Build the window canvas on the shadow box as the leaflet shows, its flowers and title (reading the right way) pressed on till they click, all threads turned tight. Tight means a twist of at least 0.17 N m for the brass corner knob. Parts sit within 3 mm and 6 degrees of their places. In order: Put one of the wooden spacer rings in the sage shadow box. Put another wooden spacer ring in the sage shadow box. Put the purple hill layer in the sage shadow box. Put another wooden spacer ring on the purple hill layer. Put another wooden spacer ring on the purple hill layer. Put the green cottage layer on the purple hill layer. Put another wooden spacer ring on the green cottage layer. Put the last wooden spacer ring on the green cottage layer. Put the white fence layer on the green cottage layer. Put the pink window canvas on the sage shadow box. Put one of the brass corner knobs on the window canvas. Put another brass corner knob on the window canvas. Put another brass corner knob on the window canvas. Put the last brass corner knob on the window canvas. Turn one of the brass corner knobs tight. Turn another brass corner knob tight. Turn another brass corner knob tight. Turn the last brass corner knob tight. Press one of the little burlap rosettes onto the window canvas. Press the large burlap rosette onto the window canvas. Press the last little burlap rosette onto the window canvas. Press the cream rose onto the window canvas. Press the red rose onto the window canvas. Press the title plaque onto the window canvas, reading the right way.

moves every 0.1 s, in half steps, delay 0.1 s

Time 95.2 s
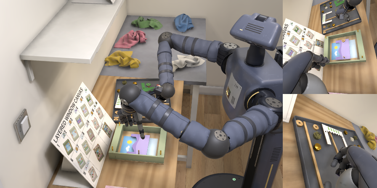C536 R508779597501600509429494570020t517523606i517571608m506544574r490540566l478539559e534702648 L495714486519597482531477408096t515512623i521394624m504394625r487393622l472396602e556689439

R532516631501512508500e593500599
R533516629501512508500
R531514625501510508500e624514587
R529514618502508506500e631520576
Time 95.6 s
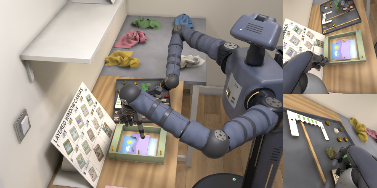C536 R515783625496599510436490576020t517523606i517571608m506544574r490540566l478539559e554703670 L495714486519597482531477408096t515512623i521394624m504394625r487393622l472396602e556688439

R525510598502508506500e609514550
R517508569502506506500
R507504535
hold
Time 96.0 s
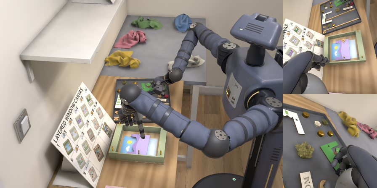C536 R520785645492599510440487579020t517523606i517571608m506544574r490540566l478539559e577706682 L495714486519597482531477408096t515512623i521394624m504394625r487393622l472396602e556688439

hold
R500500500
R502502500
R500512500
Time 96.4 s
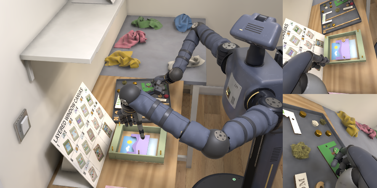C536 R521785647491599511440486579020t517523606i517571608m506544574r490540566l478539559e579706683 L494714486519597482531477408096t515512623i521394624m504394625r487393622l472396602e556688439

R498522500502502500500
R498524500
R500518498
R502510500
